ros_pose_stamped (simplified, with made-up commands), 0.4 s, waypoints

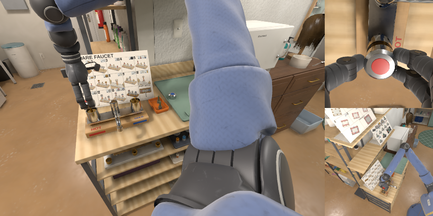R 661 -327 161, 0 0 -100, -84 55 0, 38, tips 0 -31 176, 15 29 177, -15 30 178. Base. Head -56 37. Camera 103 -78 521, 44 -66 -61, -83 -56 0
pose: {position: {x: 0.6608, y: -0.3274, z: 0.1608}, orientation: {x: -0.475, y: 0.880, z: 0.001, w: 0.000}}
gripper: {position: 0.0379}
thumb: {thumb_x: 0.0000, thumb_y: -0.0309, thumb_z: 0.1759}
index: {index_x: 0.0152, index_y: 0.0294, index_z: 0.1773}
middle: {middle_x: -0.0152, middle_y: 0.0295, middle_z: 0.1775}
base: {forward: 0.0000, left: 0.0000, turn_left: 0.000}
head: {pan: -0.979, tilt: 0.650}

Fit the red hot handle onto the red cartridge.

pose: {position: {x: 0.6608, y: -0.3282, z: 0.1520}, orientation: {x: -0.475, y: 0.880, z: 0.001, w: 0.000}}
gripper: {position: 0.0228}
thumb: {thumb_x: 0.0000, thumb_y: -0.0128, thumb_z: 0.1702}
index: {index_x: 0.0152, index_y: 0.0165, index_z: 0.1736}
middle: {middle_x: -0.0152, middle_y: 0.0147, middle_z: 0.1736}
